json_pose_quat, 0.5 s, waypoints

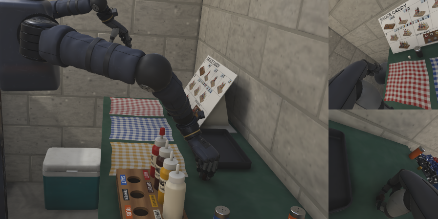R 571 -327 17, 0 0 -100, 59 -81 0, 3, tips 15 33 124, 16 58 126, 6 44 67, -9 40 60, -21 39 54. L 431 375 302, 0 0 -100, -94 -34 0, 96, tips 15 12 123, 21 -106 124, 4 -106 125, -13 -107 122, -28 -104 102. Base. Camera 33 -1267 605, 35 88 -33, 94 -34 9
{"right": {"position": [0.571, -0.327, 0.017], "rotation": [0.001, -0.951, -0.308, -0.002], "gripper": 0.003, "thumb": [0.015, 0.033, 0.124], "index": [0.016, 0.058, 0.126], "middle": [0.006, 0.044, 0.067], "ring": [-0.009, 0.040, 0.060], "little": [-0.021, 0.039, 0.054]}, "left": {"position": [0.431, 0.375, 0.302], "rotation": [0.001, 0.818, -0.575, 0.001], "gripper": 0.096, "thumb": [0.015, 0.012, 0.123], "index": [0.021, -0.106, 0.124], "middle": [0.004, -0.106, 0.125], "ring": [-0.013, -0.107, 0.122], "little": [-0.028, -0.104, 0.102]}, "base": [0.000, 0.000, 0.000]}

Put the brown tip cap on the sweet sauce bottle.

{"right": {"position": [0.571, -0.327, 0.033], "rotation": [0.000, -0.949, -0.314, 0.001], "gripper": 0.000, "thumb": [0.017, 0.050, 0.119], "index": [0.019, 0.040, 0.119], "middle": [0.007, 0.044, 0.064], "ring": [-0.010, 0.041, 0.057], "little": [-0.021, 0.040, 0.051]}, "left": {"position": [0.429, 0.375, 0.302], "rotation": [0.002, 0.818, -0.575, 0.001]}, "base": [0.000, 0.000, 0.001]}
